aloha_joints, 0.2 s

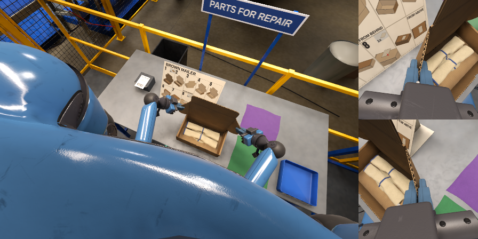R joints 16 -10 108 41 -78 -66, 464 -176 207, 46 53 -71, 76 -65 0, 7. L joints 17 -11 108 41 -78 -67, 460 182 207, 47 -53 -71, -75 -67 0, 6. Torso joints 840. Base. Camera 84 24 961, 36 17 -92, 42 -91 0
[0.296, -0.191, 1.892, 0.713, -1.368, -1.164, 0.07, 0.274, -0.181, 1.887, 0.708, -1.364, -1.160, 0.07, 0.840, 0.000, 0.000, 0.000]

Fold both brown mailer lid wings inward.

[0.248, -0.249, 1.942, 0.661, -1.260, -1.042, 0.12, 0.225, -0.241, 1.937, 0.655, -1.256, -1.036, 0.12, 0.840, 0.000, 0.000, 0.000]
